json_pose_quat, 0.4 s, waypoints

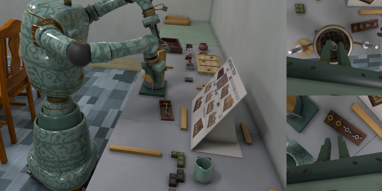R 603 -198 148, 22 32 -92, 82 -57 0, 18. L 570 42 290, 38 -9 -92, -26 -97 -1, 17. Base. Camera 674 -1311 618, -11 89 -44, 99 14 4
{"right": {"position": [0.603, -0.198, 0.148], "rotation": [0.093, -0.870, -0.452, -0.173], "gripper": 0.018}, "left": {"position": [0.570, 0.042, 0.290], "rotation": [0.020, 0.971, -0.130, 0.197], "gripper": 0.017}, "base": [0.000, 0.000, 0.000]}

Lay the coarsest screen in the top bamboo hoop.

{"left": {"position": [0.570, 0.042, 0.260], "rotation": [0.021, 0.971, -0.131, 0.200], "gripper": 0.000}}
